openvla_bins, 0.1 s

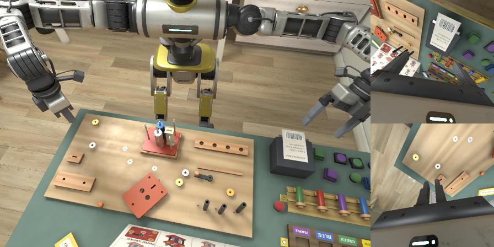R -356 -22 675, 0 54 84, 66 63 -41, 15. L 392 11 624, -39 70 60, 92 30 25, 110. Base. Camera 742, 0 -54 -84

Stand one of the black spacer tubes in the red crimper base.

128 128 128 128 128 128 34 119 140 124 125 129 135 255 128 128 128
